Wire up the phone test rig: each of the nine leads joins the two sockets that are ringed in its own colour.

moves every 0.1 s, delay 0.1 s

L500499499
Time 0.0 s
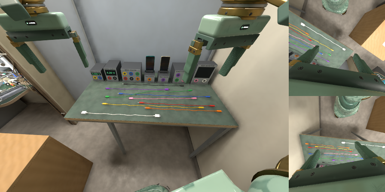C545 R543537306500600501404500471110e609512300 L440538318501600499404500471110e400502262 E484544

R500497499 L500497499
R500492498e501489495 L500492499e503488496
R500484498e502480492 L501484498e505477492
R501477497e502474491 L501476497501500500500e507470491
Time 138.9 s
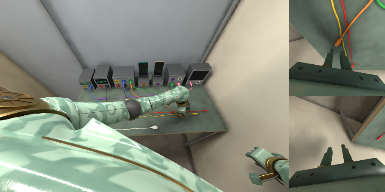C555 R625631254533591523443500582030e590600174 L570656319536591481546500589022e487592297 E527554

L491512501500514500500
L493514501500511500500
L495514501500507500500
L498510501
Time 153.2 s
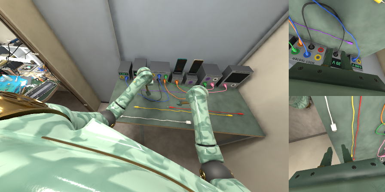C555 R582636308540591495512500599030e564605242 L500635371497587550400500494026e459607292 E527554

hold
hold
hold
hold
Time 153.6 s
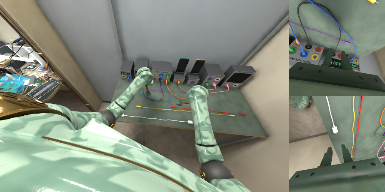C555 R581636308540591495512500599030e562605241 L500636371497587550400500494026e456607291 E527554

hold
R500509499
R501520499e504502495
R501529498
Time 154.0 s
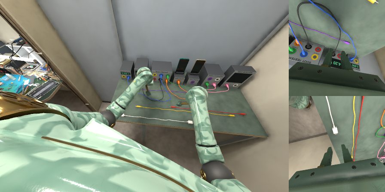C555 R581638308540591495512500599030e563605241 L500635371497587550400500494026e457607291 E527554

R500534498
R500535498
R501529499
R500518499
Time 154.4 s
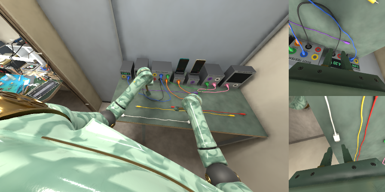C555 R581652308541591495512500599030e567606239 L500636371497587550400500494026e457607291 E527554

R500508500
R500503500
hold
hold
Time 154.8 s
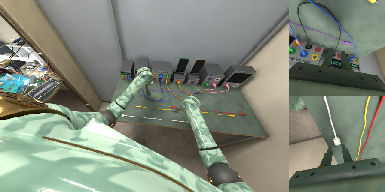C555 R582656308540591495512500599030e569605239 L500636371497587550400500494026e457607291 E527554

hold
hold
R497508501
R496517503e504497505
R497518503e505496506
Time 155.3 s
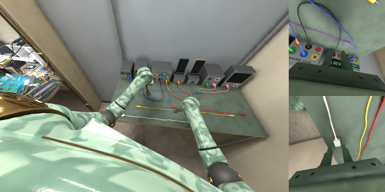C555 R581658308540591495512500599030e569605239 L500636371497587550400500494026e457607291 E527554

R499514502e503498504
R499507500e501499502
hold
hold
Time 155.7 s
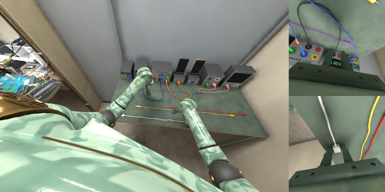C555 R580663309541591495512500599030e570604241 L500635371497587550400500494026e457607291 E527554

R500501499500501500496
hold
hold
R500501500
